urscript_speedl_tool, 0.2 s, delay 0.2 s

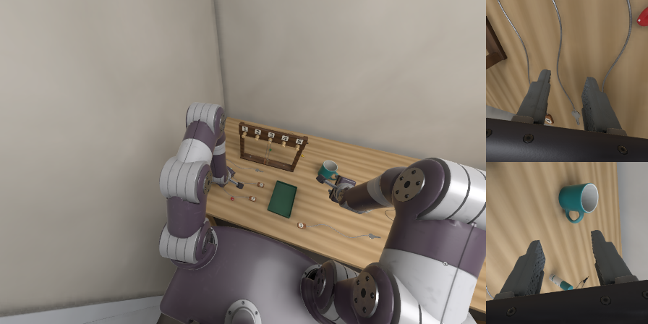R 392 609 337, 31 72 62, 32 -70 64, 57. L -78 749 456, 8 88 47, -64 41 -65, 39. Camera 1626, 0 80 60, 100 0 0

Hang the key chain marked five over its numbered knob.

speedl(in_tool([0.000, -0.001, -0.002, 0.00, 0.00, 0.00]), a=5) # right
rq_move(102) # right
speedl(in_tool([-0.034, -0.056, 0.106, -0.56, 0.36, 0.04]), a=5) # left
rq_move(173) # left
